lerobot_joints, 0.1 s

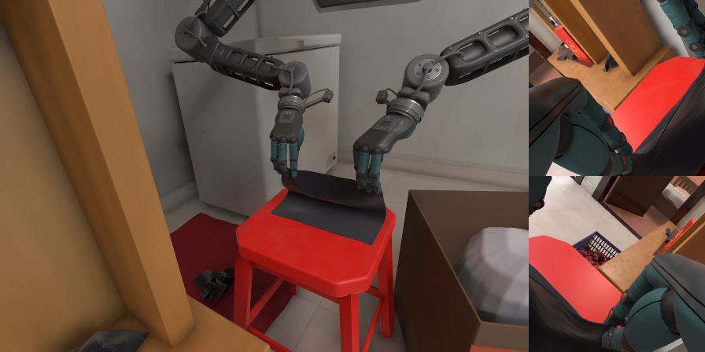R joints 4 57 -60 124 -17 -68 90, 366 -228 556, 13 -3 -99, 97 -19 14, 0, tips 16 39 125, 21 52 126, 3 48 126, -13 46 122. L joints 58 23 -106 96 13 -37 63, 436 -77 555, 9 -10 -99, -66 74 -14, 0, tips 16 -38 125, 22 -50 126, 4 -49 125, -13 -47 122. Torso joints 179. Base. Camera 949 -189 819, -89 -16 -42, -13 99 -9
{"right_j1.pos": 4.1, "right_j2.pos": 56.7, "right_j3.pos": -60.0, "right_j4.pos": 123.8, "right_j5.pos": -17.1, "right_j6.pos": -68.3, "right_j7.pos": 89.8, "right_grip.pos": 0, "right_thumb_x.pos": 15.7, "right_thumb_y.pos": 39.0, "right_thumb_z.pos": 125.1, "right_index_x.pos": 21.5, "right_index_y.pos": 51.8, "right_index_z.pos": 126.1, "right_middle_x.pos": 3.1, "right_middle_y.pos": 47.9, "right_middle_z.pos": 126.0, "right_ring_x.pos": -12.6, "right_ring_y.pos": 46.4, "right_ring_z.pos": 121.8, "left_j1.pos": 58.2, "left_j2.pos": 22.6, "left_j3.pos": -105.7, "left_j4.pos": 95.6, "left_j5.pos": 12.7, "left_j6.pos": -37.2, "left_j7.pos": 63.3, "left_grip.pos": 0, "left_thumb_x.pos": 15.5, "left_thumb_y.pos": -38.2, "left_thumb_z.pos": 125.3, "left_index_x.pos": 22.4, "left_index_y.pos": -50.3, "left_index_z.pos": 125.7, "left_middle_x.pos": 4.5, "left_middle_y.pos": -49.3, "left_middle_z.pos": 125.3, "left_ring_x.pos": -12.6, "left_ring_y.pos": -46.7, "left_ring_z.pos": 122.0, "t1.pos": 179.4, "forward.pos": 0.0, "left.pos": 0.0, "turn_left.pos": 0.0}

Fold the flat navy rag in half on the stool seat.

{"right_j1.pos": 4.2, "right_j2.pos": 56.8, "right_j3.pos": -59.9, "right_j4.pos": 123.9, "right_j5.pos": -16.3, "right_j6.pos": -68.3, "right_j7.pos": 89.6, "right_grip.pos": 0, "right_thumb_x.pos": 16.1, "right_thumb_y.pos": 53.6, "right_thumb_z.pos": 119.7, "right_index_x.pos": 20.4, "right_index_y.pos": 43.1, "right_index_z.pos": 122.7, "right_middle_x.pos": 4.5, "right_middle_y.pos": 43.7, "right_middle_z.pos": 124.0, "right_ring_x.pos": -12.6, "right_ring_y.pos": 47.2, "right_ring_z.pos": 121.8, "left_j1.pos": 58.4, "left_j2.pos": 22.5, "left_j3.pos": -105.7, "left_j4.pos": 95.4, "left_j5.pos": 13.5, "left_j6.pos": -37.2, "left_j7.pos": 63.1, "left_grip.pos": 0, "left_thumb_x.pos": 16.2, "left_thumb_y.pos": -52.6, "left_thumb_z.pos": 120.6, "left_index_x.pos": 20.5, "left_index_y.pos": -40.7, "left_index_z.pos": 121.9, "left_middle_x.pos": 4.7, "left_middle_y.pos": -45.8, "left_middle_z.pos": 123.5, "left_ring_x.pos": -12.6, "left_ring_y.pos": -46.6, "left_ring_z.pos": 122.1, "t1.pos": 179.2, "forward.pos": 0.2, "left.pos": 0.1, "turn_left.pos": 0.0}
